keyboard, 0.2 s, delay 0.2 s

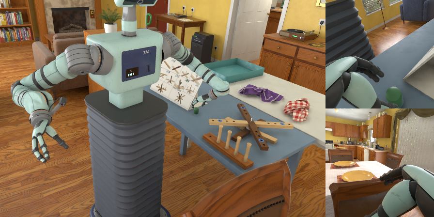R -292 494 632, 66 66 -37, -24 -28 -93, 81, tips 13 -10 103, 18 89 104, 3 90 105. L 261 741 1471, -15 88 44, 95 0 33, 52, tips 12 -7 105, 20 -71 106, 6 -72 106. Base. Camera 1606, 2 47 88, 100 -5 0

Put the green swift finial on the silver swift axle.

L> a2 f14 w4 x1
